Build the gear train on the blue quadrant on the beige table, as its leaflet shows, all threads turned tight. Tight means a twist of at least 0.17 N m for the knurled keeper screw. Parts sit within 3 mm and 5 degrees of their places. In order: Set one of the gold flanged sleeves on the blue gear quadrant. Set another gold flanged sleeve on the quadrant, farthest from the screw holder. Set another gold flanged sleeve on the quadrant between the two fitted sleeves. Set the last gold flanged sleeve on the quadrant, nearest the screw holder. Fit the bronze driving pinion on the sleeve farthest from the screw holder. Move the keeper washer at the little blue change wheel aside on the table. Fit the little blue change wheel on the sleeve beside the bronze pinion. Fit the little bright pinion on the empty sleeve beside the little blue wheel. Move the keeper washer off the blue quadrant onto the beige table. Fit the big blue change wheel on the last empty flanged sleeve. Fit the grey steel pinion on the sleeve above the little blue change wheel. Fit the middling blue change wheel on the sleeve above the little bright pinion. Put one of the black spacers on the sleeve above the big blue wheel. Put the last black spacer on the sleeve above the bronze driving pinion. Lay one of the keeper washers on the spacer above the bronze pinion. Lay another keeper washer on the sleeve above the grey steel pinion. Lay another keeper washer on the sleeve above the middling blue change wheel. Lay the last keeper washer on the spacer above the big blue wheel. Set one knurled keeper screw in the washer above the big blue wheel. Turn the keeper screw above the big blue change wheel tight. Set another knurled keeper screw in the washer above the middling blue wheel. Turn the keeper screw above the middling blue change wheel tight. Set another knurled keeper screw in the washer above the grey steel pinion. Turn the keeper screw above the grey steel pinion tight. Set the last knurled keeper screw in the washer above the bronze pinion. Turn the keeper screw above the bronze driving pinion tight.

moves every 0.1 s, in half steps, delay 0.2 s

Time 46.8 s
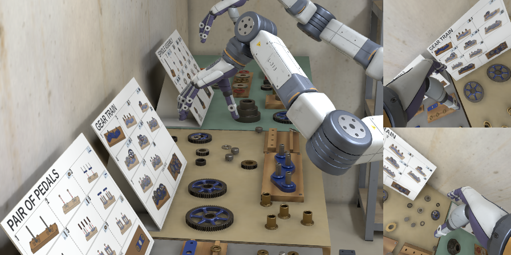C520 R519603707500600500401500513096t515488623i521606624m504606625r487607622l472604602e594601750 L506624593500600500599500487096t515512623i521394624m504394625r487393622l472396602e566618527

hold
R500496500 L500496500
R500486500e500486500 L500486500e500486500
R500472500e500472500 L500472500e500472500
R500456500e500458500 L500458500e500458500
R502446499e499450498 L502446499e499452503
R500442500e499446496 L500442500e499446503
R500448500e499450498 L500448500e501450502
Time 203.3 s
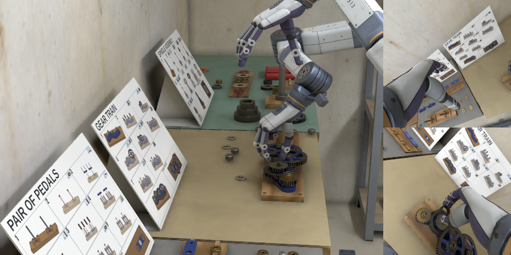C520 R551666633500600500402500481024t515528624i524567625m506568625r490543556l478542551e568613721 L538588574500600500599500487096t515512623i521394624m504394625r487393622l472396602e598588513

R514496486
R506498493
hold
hold
R502512499
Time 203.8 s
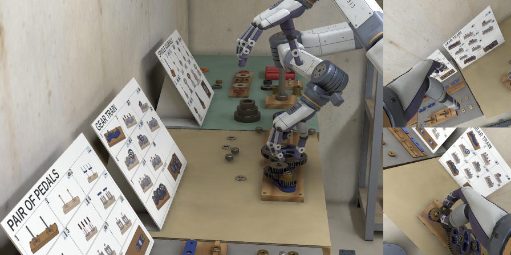C520 R558664626500600500401500483024t515528624i524567625m506568625r490543556l478542551e566613713 L538588574500600500599500487096t515512623i521394624m504394625r487393622l472396602e598588513

R502526499
R502540499t500514496
R500542500
R500540500
R500532500
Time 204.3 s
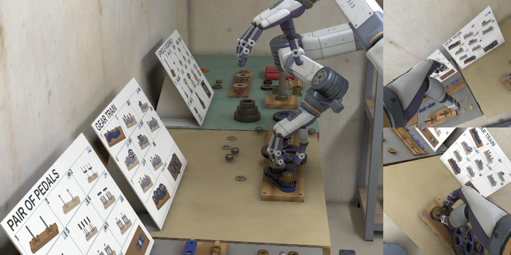C520 R558669626500600500401500483024t515528624i524567625m506568625r490543556l478542551e567616713 L538588574500600500599500487096t515512623i521394624m504394625r487393622l472396602e598588513

R500524500
R500518500
hold
hold
hold
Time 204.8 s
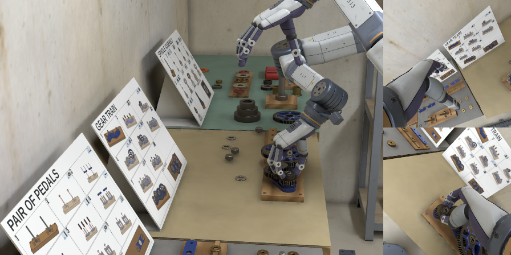C520 R558676626500600500401500483024t514528624i524567625m506568625r490543556l478542551e568620713 L538588574500600500599500487096t515512623i521394624m504394625r487393622l472396602e598588513

Rt500507498i499496499m500496499
Rt500499500i500499500m500499500
Rt500498500i500502500m500502500
Rt500497500i500505500m500505500
Rt500493500i500508500m500508500r500499502l500499501
Rm500506500r500497503l500499503
Rt501495500r500499505l500499503
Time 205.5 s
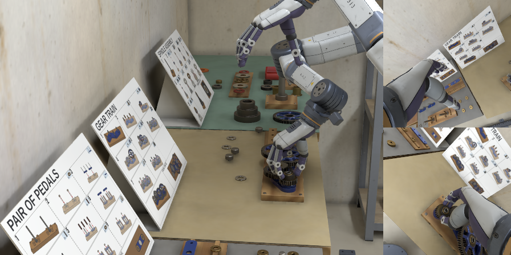C520 R558676626500600500401500483030t514525624i524569625m506570625r490543556l478542551e568620713 L538588574500600500599500487096t515512623i521394624m504394625r487393622l472396602e598588513

Rm501500500r500499503l501499505
Rr500500502l500500503
R500498500r500500502l500500503
R500490500r500500502e496488501
R500476500r500500502e495482498
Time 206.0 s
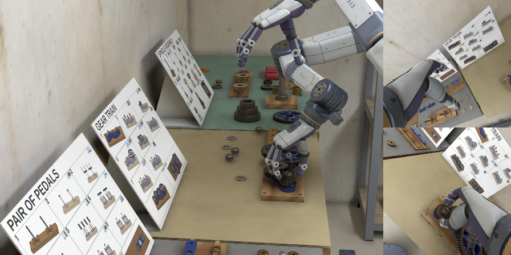C520 R558676626500600500401500483042t515518624i524576625m506576625r490541561l478540556e568620713 L538588574500600500599500487096t515512623i521394624m504394625r487393622l472396602e598588513

R500460500r500500502l501500501e493474498
R500446500r500500502
R500444500r500500502
R500458500l500499501
R500476500r500499501
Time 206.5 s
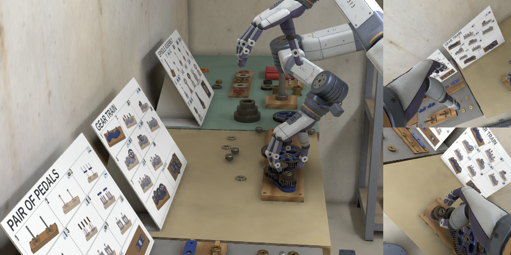C520 R558669626500600500401500483042t515518624i524576625m507576625r490541564l479540558e567616713 L538588574500600500599500487096t515512623i521394624m504394625r487393622l472396602e598588513

hold
hold
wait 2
Rt500497501i499505501m499496498
Rt500488502i497514502m498481487
Rt500478501i495523501m499473471
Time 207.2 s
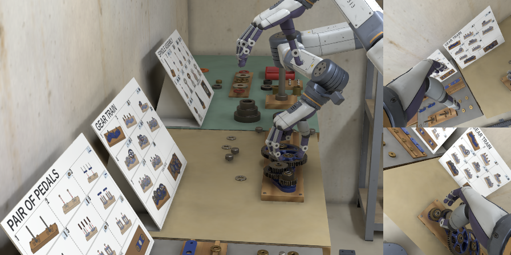C520 R558663626500600500401500483042t515518624i524576625m507576625r490540566l478539559e566613713 L538588574500600500599500487096t515512623i521394624m504394625r487393622l472396602e598588513

Rt500475498i493522498m501475457
Ri494514496m501487469
Rt500491498m501496485
Rm500499494
Rm500501495
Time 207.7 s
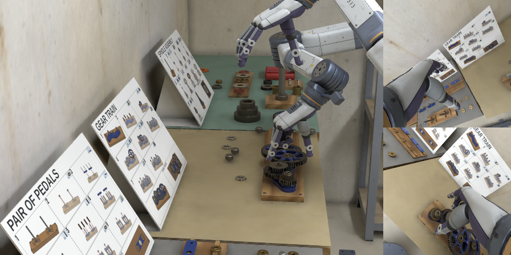C520 R558663626500600500401500483066t515491624i516602625m506543582r490540566l478539559e566613713 L538588574500600500599500487096t515512623i521394624m504394625r487393622l472396602e598588513

hold
hold
hold
R491504510500498500500t500508501i500496500
R478510521500494500500t500516501i500489501
R454522543500488500500t500515498i500491500
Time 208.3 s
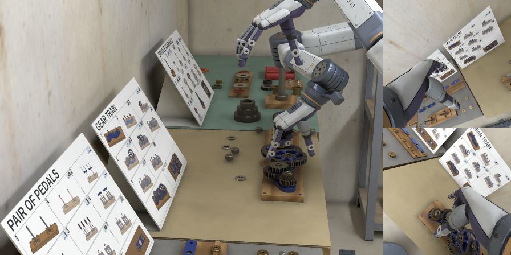C520 R558663626500600500401500483070t515488623i515602625m506544574r490540566l478539559e566613713 L538588574500600500599500487096t515512623i521394624m504394625r487393622l472396602e598588513

R436532558500482500500t500512493i500494498e517492579
R422540572500478500500t501512486i500493490
R419540575500476500500t501510486i501489483
R419544575500476500500t500504491i501490484
R426546570498478501500t499501497i500497496e529498566
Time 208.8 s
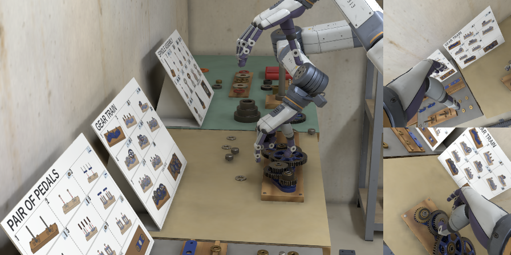C520 R546669637500600500404500472040t516510617i515586623m506544574r490540566l478539559e570612727 L538588574500600500599500487096t515512623i521394624m504394625r487393622l472396602e598588513

R440548557498482501500t500505498i499501504m500500499r500500499l501500499
R454544543498488501500t500503498i500498498m500499500r500500501l501500500
R474538522500492500500t500501500i500498497r500501500
R489528511t500504499i501494495m500500497r500501498l500500498
R497516503t501501500i500502500m500501500r499500500l500500501
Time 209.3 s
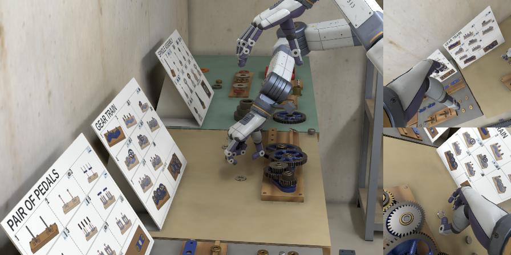C520 R530680652500600500410500456027t516518607i516578612m506544574r490540565l479539559e576613741 L538588574500600500599500487096t515512623i521394624m504394625r487393622l472396602e598588513

R498506501t501500499i500500499m500500501r500500501l500500501
Rt500498500i500501500
hold
hold
R500510500
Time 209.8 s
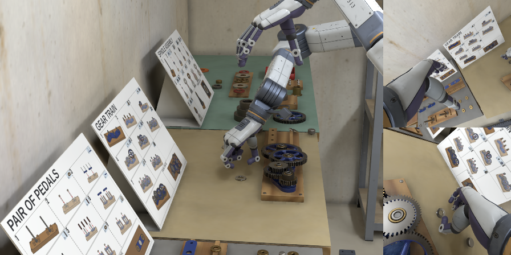C520 R528684654500600500411500455025t516519606i516575608m506543574r490540566l479539560e577615742 L538588574500600500599500487096t515512623i521394624m504394625r487393622l472396602e598588513

R500522500
R500536500
R500540500
R500536500
R500526500
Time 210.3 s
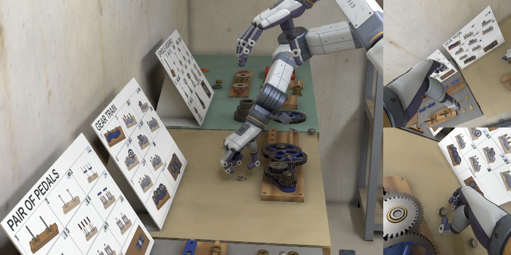C520 R528689654500600500411500455026t516518607i516575608m506543574r490541566l479539560e577617741 L538588574500600500599500487096t515512623i521394624m504394625r487393622l472396602e598588513

R500518500
R500514500
R500508500
hold
hold
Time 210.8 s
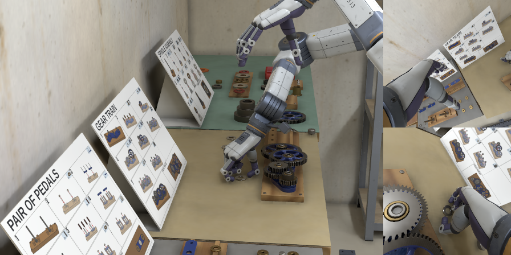C520 R528694654500600500411500455026t516518607i516575607m506543574r490541566l479539560e578621740 L538588574500600500599500487096t515512623i521394624m504394625r487393622l472396602e598588513

Rt501505500i500495501
hold
hold
Ri500495500
Ri500495500
Rt500496500i501495500
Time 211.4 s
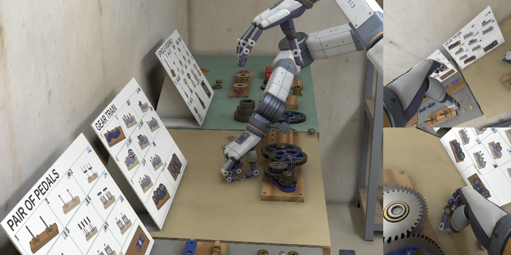C520 R528694654500600500411500455019t517523607i517570607m506543574r490541566l479539560e578621740 L538588574500600500599500487096t515512623i521394624m504394625r487393622l472396602e598588513

Ri500496501
Ri500496501
Ri500496500
Ri501495500
Ri501495500
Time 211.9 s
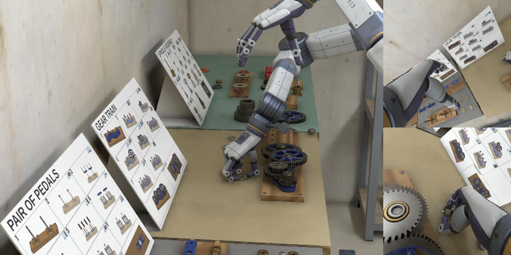C520 R528694654500600500411500455019t517519606i518564608m506543574r490541566l479539560e578621740 L538588574500600500599500487096t515512623i521394624m504394625r487393622l472396602e598588513

Rt500501500i500499500
Rt500504499i500499499m500500498r500500498l500500498
Rm500500497r500500497
R500500500i500498499m500500497r500500497l501500497
R500496500m500500497r500500497e496488500
R498488501m500500497r500500497l501500498e496486501
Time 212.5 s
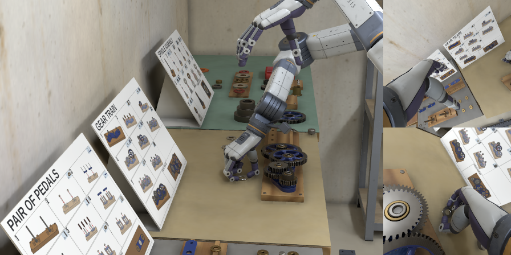C520 R528694654500600500411500455017t517521607i518563608m506543572r490541564l479539558e578621740 L539588574500600500599500487096t515512623i521394624m504394625r487393622l472396602e598588513

R500482500t499500500m500500497l500501498e497486503
R500472500m500501498r500501498
R502460499t499500499
R505438496t500501499
R512414487500504500500e491456505
